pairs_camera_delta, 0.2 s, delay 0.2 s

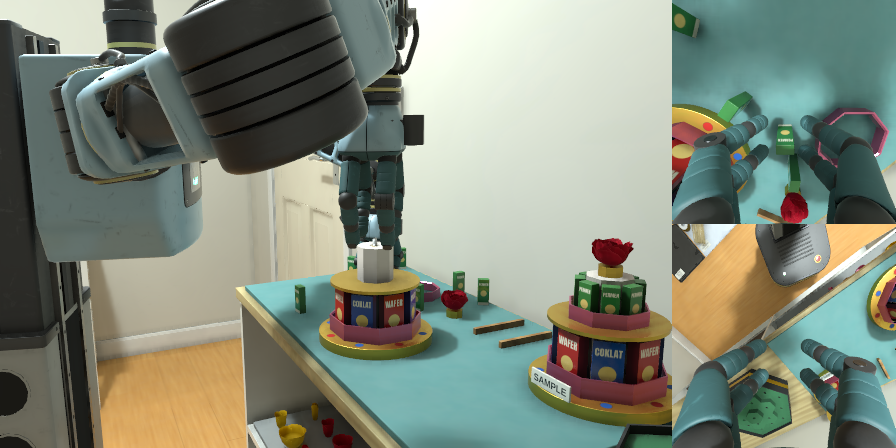R 41 7 636, 2 98 18, 22 -18 96, 35, tips 19 -26 131, 19 25 131, -19 26 131, -19 -26 131. L 89 107 1201, 1 98 18, 55 -15 82, 33, tips 18 25 131, 19 -24 131, -19 -25 131, -19 24 131. Base. Camera 398, -2 -98 -18

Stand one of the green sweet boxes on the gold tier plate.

R: position x=+0 y=+0 z=+0 grip=+1 thumb thumb_x=+0 thumb_y=+1 thumb_z=+0 index index_x=+0 index_y=+0 index_z=+0 middle middle_x=+0 middle_y=+0 middle_z=+0 ring ring_x=+0 ring_y=+1 ring_z=+0 | L: position x=+0 y=+10 z=+2 rotation rx=+0.1 ry=+0.0 rz=-0.1 grip=-14 thumb thumb_x=+0 thumb_y=-7 thumb_z=+0 index index_x=+0 index_y=+8 index_z=+0 middle middle_x=+0 middle_y=+8 middle_z=+0 ring ring_x=+0 ring_y=-8 ring_z=+0 | base forward=+0 left=+0 turn_left=+0.0
